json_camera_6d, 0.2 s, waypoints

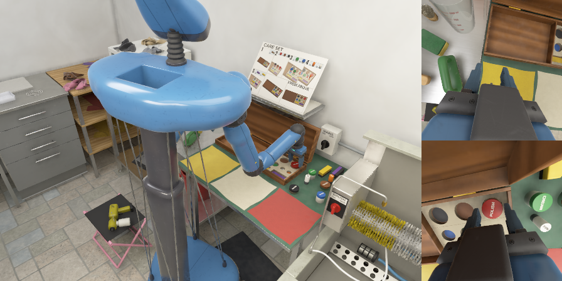R 474 118 1688, 14 75 65, 67 41 -62, 54. L -5 -80 1778, 42 48 77, 67 41 -62, 44. Base. Camera 1949, 0 -83 -56
{"right": {"position": [0.474, 0.118, 1.688], "rotation": [0.729, -0.523, 0.442, 0.669, 0.408, -0.620], "gripper": 0.054}, "left": {"position": [-0.005, -0.080, 1.778], "rotation": [0.615, -0.775, 0.145, 0.666, 0.412, -0.621], "gripper": 0.044}, "base": [0.000, 0.000, 0.000]}

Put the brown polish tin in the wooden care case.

{"right": {"position": [0.475, 0.109, 1.681], "rotation": [0.729, -0.523, 0.442, 0.670, 0.408, -0.620], "gripper": 0.064}, "left": {"position": [-0.005, -0.080, 1.778], "rotation": [0.615, -0.775, 0.145, 0.666, 0.412, -0.621], "gripper": 0.044}, "base": [0.000, 0.000, 0.000]}
